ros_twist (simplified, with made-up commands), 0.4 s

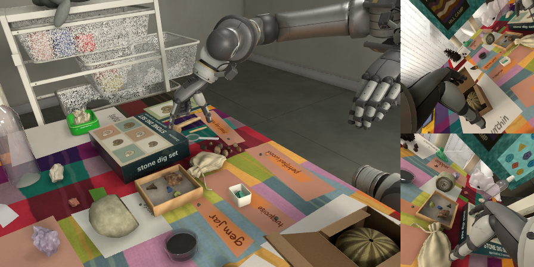R 781 -321 140, 1 0 -100, 97 -25 1, 60, tips 13 -10 103, 13 88 104, 5 37 62, -8 34 56, -18 33 50. L 597 24 234, 0 0 -100, -100 0 0, 81, tips 13 10 103, 18 -89 104, 3 -90 105, -11 -90 102, -24 -88 86. Camera 1080 310 475, -40 -79 -47, -86 50 -9

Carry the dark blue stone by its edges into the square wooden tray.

right_twist: {linear: {x: -0.064, y: -0.035, z: 0.025}, angular: {x: 0.00, y: -0.01, z: 0.05}}
right_gripper: {position: 0.060}
right_thumb: {thumb_x: 0.000, thumb_y: 0.000, thumb_z: 0.000}
right_index: {index_x: 0.000, index_y: 0.000, index_z: 0.000}
right_middle: {middle_x: 0.000, middle_y: 0.000, middle_z: 0.000}
right_ring: {ring_x: 0.000, ring_y: 0.000, ring_z: 0.000}
right_little: {little_x: 0.000, little_y: 0.000, little_z: 0.000}
left_twist: {linear: {x: 0.000, y: 0.000, z: 0.000}, angular: {x: 0.00, y: 0.00, z: 0.00}}
left_gripper: {position: 0.081}
left_thumb: {thumb_x: 0.000, thumb_y: 0.000, thumb_z: 0.000}
left_index: {index_x: 0.000, index_y: 0.000, index_z: 0.000}
left_middle: {middle_x: 0.000, middle_y: 0.000, middle_z: 0.000}
left_ring: {ring_x: 0.000, ring_y: 0.000, ring_z: 0.000}
left_little: {little_x: 0.000, little_y: 0.000, little_z: 0.000}
